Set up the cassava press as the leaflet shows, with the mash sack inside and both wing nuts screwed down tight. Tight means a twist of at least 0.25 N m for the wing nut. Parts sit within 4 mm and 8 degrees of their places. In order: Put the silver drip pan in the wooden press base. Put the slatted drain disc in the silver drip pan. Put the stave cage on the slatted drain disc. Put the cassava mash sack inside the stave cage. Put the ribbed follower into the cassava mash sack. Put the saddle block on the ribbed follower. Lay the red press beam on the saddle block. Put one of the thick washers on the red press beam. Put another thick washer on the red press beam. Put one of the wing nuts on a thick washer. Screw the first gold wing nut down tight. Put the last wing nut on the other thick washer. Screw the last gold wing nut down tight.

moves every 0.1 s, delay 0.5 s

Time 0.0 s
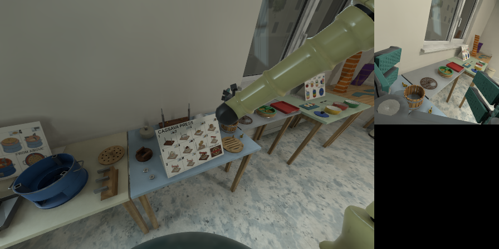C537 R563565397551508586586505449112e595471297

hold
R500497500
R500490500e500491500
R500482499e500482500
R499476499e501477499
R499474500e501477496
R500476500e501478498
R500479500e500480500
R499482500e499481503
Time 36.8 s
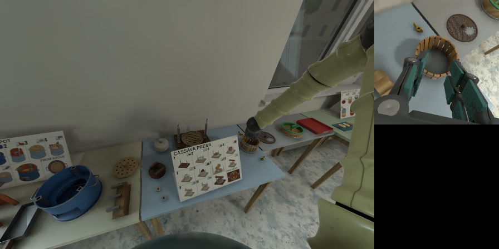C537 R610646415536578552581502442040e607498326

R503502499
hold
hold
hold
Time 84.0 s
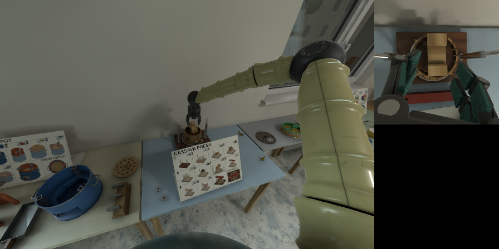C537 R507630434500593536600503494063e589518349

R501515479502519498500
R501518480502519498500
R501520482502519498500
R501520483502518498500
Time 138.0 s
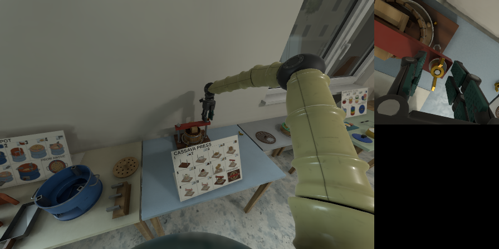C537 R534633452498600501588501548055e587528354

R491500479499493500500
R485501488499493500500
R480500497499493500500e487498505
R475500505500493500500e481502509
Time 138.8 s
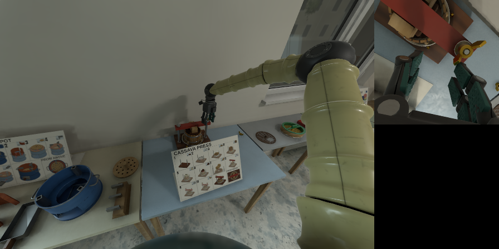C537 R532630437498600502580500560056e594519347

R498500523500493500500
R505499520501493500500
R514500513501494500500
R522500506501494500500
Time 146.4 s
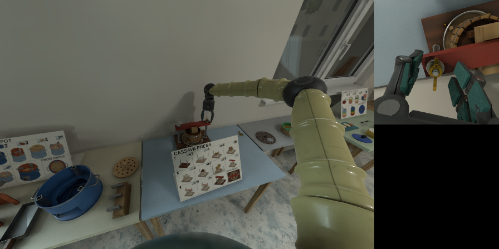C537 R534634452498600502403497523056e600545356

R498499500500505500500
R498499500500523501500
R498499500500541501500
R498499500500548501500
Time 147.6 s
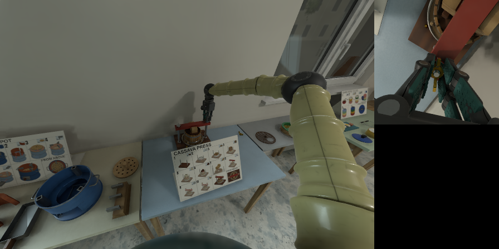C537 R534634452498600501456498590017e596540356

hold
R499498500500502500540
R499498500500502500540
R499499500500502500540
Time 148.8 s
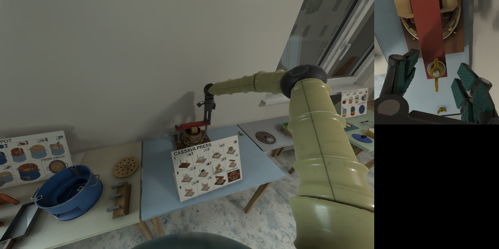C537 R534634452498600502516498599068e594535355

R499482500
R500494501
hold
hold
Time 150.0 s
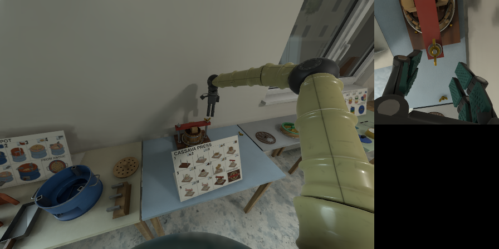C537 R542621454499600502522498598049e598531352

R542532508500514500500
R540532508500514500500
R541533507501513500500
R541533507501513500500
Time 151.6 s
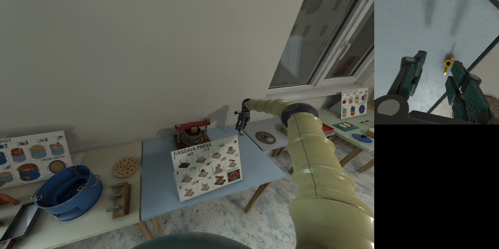C537 R615670469497600500584503554046e610572356

hold
hold
R500513501
R501526502
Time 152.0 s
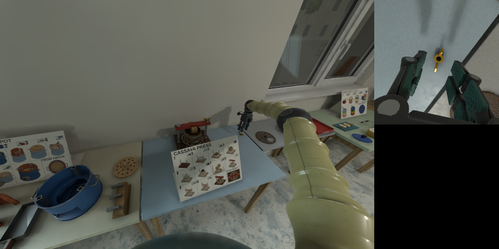C537 R620673470497600501587502550046e609577357

R500530502
R500525501
R499518500
R499512499
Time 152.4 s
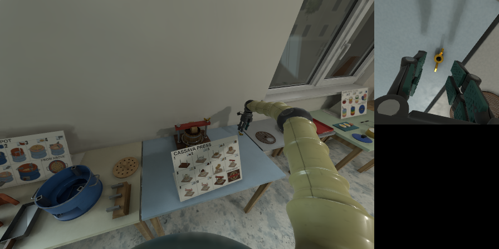C537 R620673471497600501587502550046e609576357

R499506500
R500502500
hold
hold
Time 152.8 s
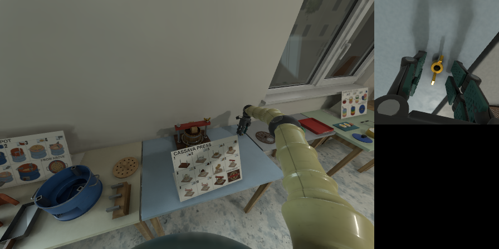C537 R621686471497600501587502550046e604587358

R499498499500501500500
hold
R500499500500500500460
R500500500500500500460
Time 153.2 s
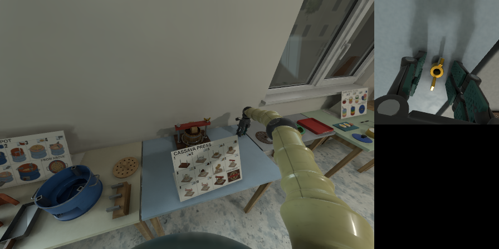C537 R621688471498600501587502550046e603590359

R499500500500500500460
R499499500500500500473
hold
hold
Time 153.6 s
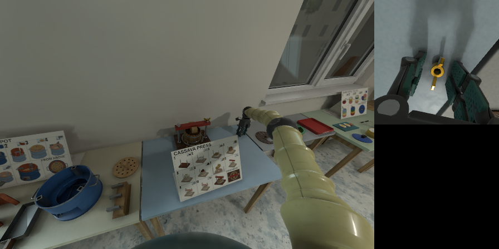C537 R621688471497600501587502549046e603590359

R499494499
R500487499
R500480499
R500475499
R500473500
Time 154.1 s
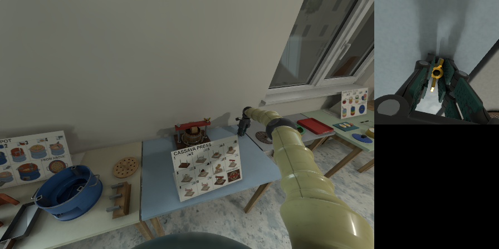C537 R621688471497600501587502549017e603591359

R499474500
R499481500
R499490500
R500498499
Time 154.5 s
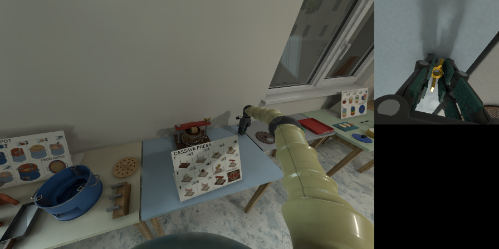C537 R621684471497600501587502549017e605586358

hold
hold
R488494487500501500500e512475493
R476490475500503500500
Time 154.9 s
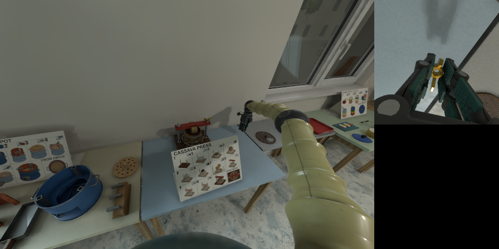C537 R621673471497600501587502549017e608579357

R468483468500505500500
R462481467500505500500
R458480469499505500500
R456479472499505500500
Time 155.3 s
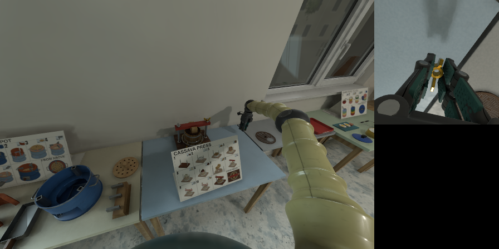C537 R621673471497600501587502549017e608579357

R455478475499505500500e497465492
R453477477499505500500e493467494
R452477479499505500500e490470496
R452477481500505501500e488472497
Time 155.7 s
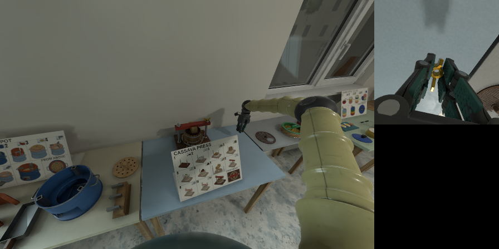C537 R608668459498600502590501544017e618559350

R452477482500505501500
R450476484499505500500
R450477486499505500500
R449478487500505500500
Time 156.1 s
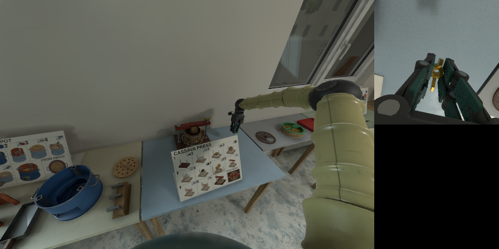C537 R591660449498600501593501538017e618543346

R450479488500505500500
R450479489500505500500e472479503
R449479491500505500500e469480504
R448479493500505500500e469483504
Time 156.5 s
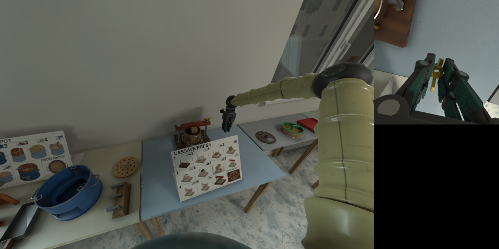C537 R568649440497600501595502530017e612531345

R448480494500505500500e468486505
R449482495500505500500e467488505
R448484498500505500500e465490506
R447485499500505501500e463492506
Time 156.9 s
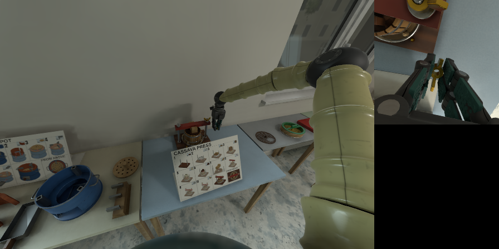C537 R546640434498600501597502522017e601521346

R447487502500505501500
R447488504500505500500
R451491506500504500500
R456495508500504500500
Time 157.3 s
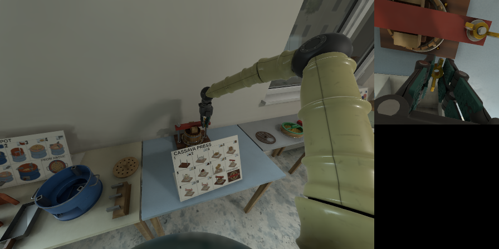C537 R523632431498600501599502515017e587515347

R463498509500504500500
R470500509501503501500
R477501508501502501500
R483501507e482504503
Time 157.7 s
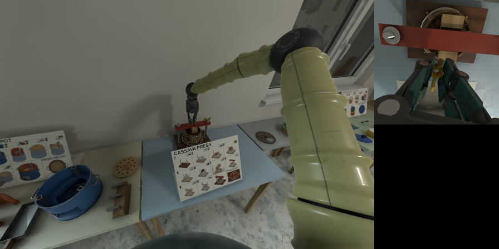C537 R500626432498600501600502507017e570513350

R490501504500501500500e488502502
R496500501
hold
hold
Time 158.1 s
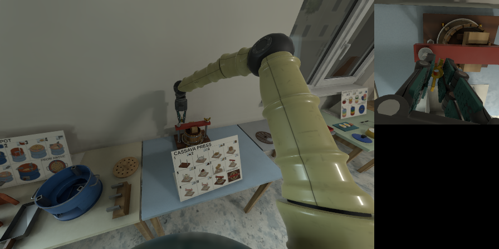C537 R484625435498600501600502501017e557516354

hold
hold
R499503499
R498507497501500500500
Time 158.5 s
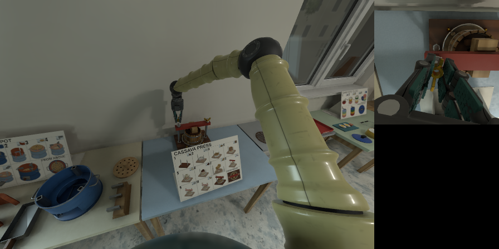C537 R479626437498600501600502500017e552518355

hold
R499501499
hold
hold
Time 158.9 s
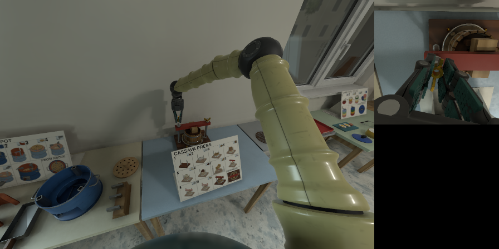C537 R479625437497600501600503500017e552518355

R500502499
R500503499
R500505499
R500506500
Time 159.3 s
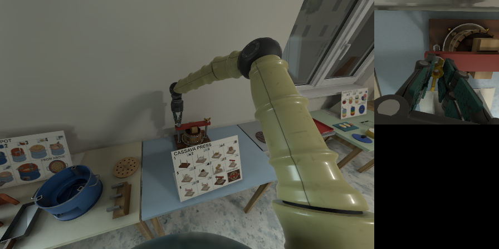C537 R478627436498600502600503500017e551518355

R500506500
R500504499
R500502499
hold
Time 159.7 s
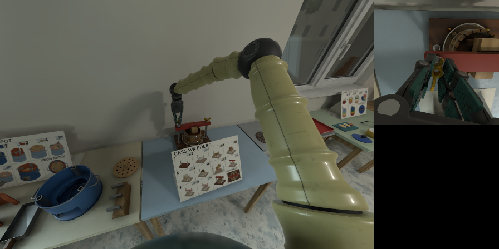C537 R478629436497600502600503500017e551518355

hold
R500503500
R500506500
R500506500
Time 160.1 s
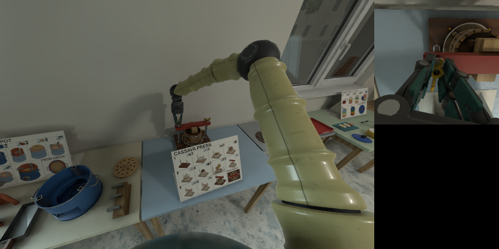C537 R478631436497600502600503500017e551519356

R500505499
R500502499
hold
hold
R500502499500523500500
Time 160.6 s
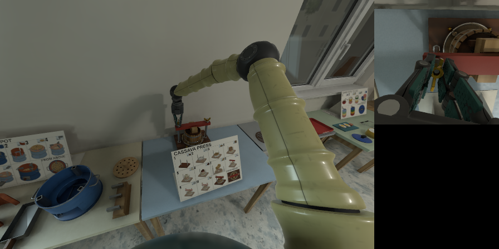C537 R478632436497600501600503500017e551520356

R500502499500546500500e480488493
R500501499499554500500
R500501499499555500500e473486490
R500501499500555500500
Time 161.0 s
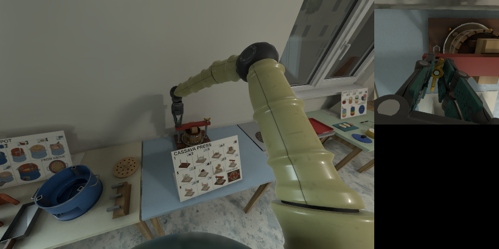C537 R478633436497600502600503500017e551521356

R500500499500555499500
R501500499500554500500e471489489
R501499499500551500500
R501499499499533499500
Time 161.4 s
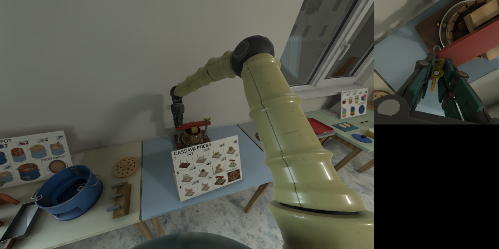C537 R478633436497600501579503439017e545517354

R501499499499513499500
hold
hold
R501499499500499500539
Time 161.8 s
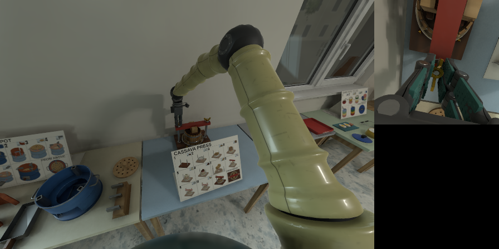C537 R478633436496600502510502401017e533511349

hold
hold
R499500500
hold
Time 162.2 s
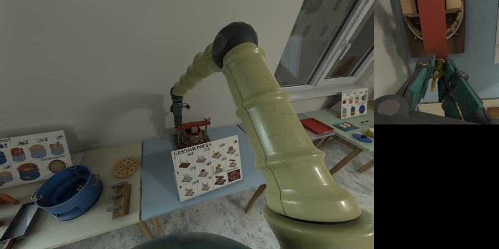C537 R478633436497600502489501401017e528510348

hold
R505497497500499500500e510498501
R517492491500497500500e531492500
R527490486500495500500e545488499
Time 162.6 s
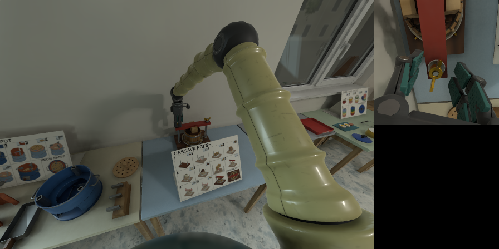C537 R478633436497600502490501401056e529510348

R525493483500494500500e543490498
R516498482500493500500e536494498
R505501481500493500500e528498499
R495500481499493500500e520500500
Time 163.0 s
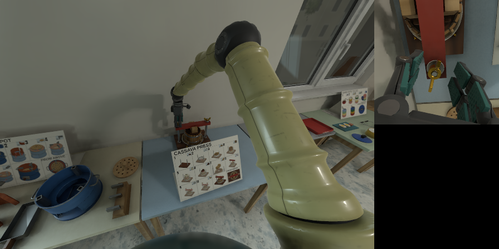C537 R480632435497600502491501400056e531510348

R485500482499493500500e509503502
R477500486500493500500e496503502
R470500491500493500500
R468500497500493500500
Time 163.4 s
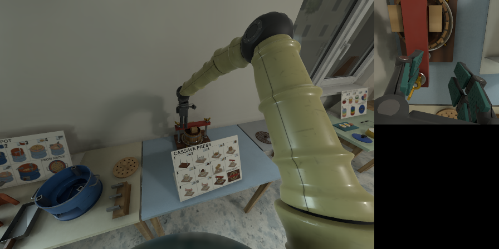C537 R489630428497600502500502400056e548505347

R470500503500493500500
R477500510500494500500
R484500514500493500500
R493501518500493500500
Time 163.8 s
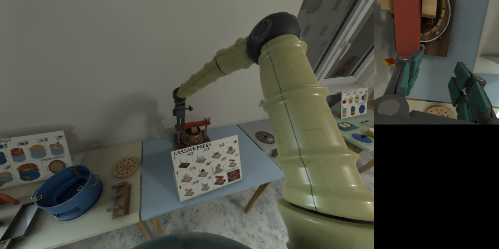C537 R482630421497600502511502401056e552506347

R503501521500493500500
R514500521500494500500
R524500520500494500500
R530500516501493501500
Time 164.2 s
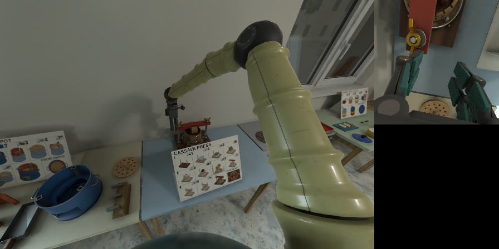C537 R470630423497600502521502402056e544509350

R533500510501493500500
R532500504500493500500
R528500497500493500500
R523500491500494500500
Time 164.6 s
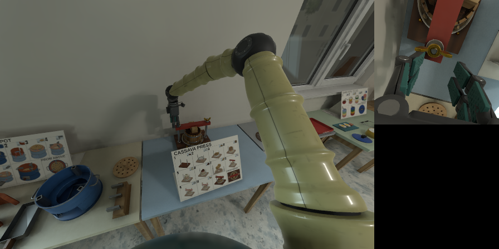C537 R473630432497600501530502405055e545515353

R514500485500494500500
R505499481500493500500
R494499478500493499500
R485499477500493499500
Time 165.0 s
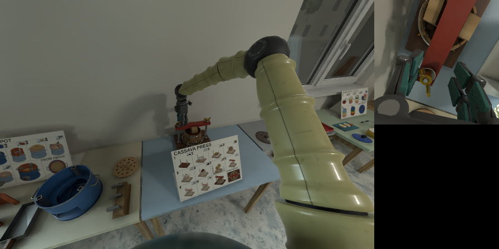C537 R487630436497600502541503409056e556517354

R477500479500493500500e488492497
R473500484500493500500
R472500490500494500500
R475500497500494500500
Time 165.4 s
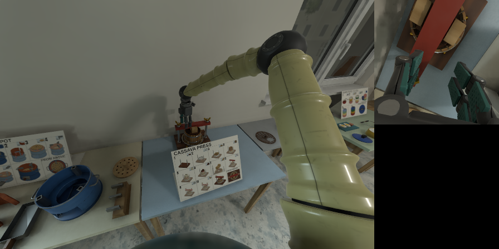C537 R492630429496600502550503413056e564514352

R479500505500493500500
R485500514500493500500
R493500521500493500500
R502500525500493500500
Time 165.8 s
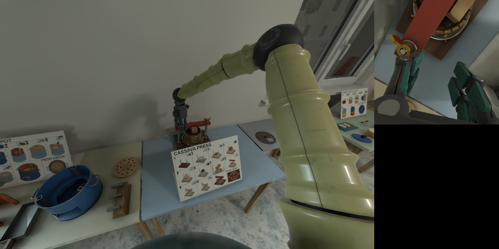C537 R482631421497600502558503419056e559511351

R512501527500493500500
R519501527500493501500
R525500525500494501500
R528500519500494500500
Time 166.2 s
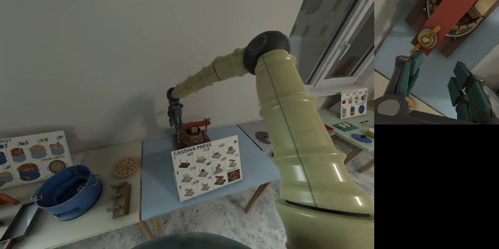C537 R475631425497600502566503425055e554514353

R526500510501493500500
R523500502501493500500
R519500493500494500500
R513500485500494499500
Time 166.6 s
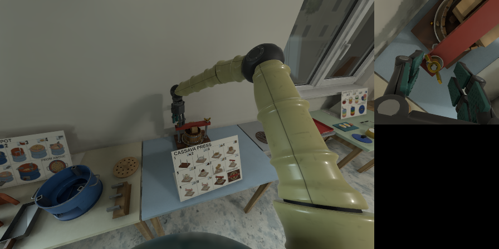C537 R479631435497600501573503432056e556522357

R505500477500493499500
R497499472500493500500
R489499472500493500500
R483499473500493500500e494488494
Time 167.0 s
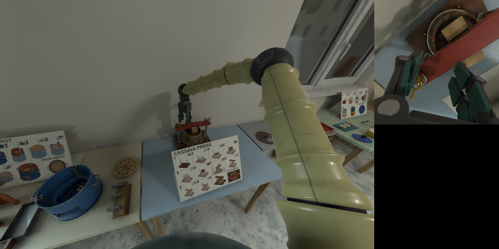C537 R491631440496600502580504440056e564524357

R478499478500493500500
R477500486499493499500
R478500496499493500500
R482500506500493500500
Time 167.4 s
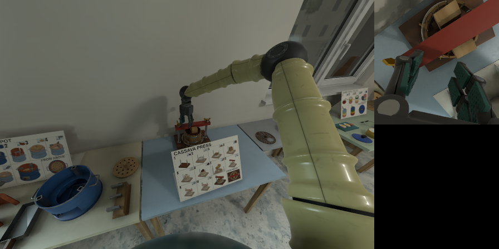C537 R493631430497600502586504448056e570520354

R486500515500493500500
R490500523500493500500
R497501531500494500500
R505501534500494500500
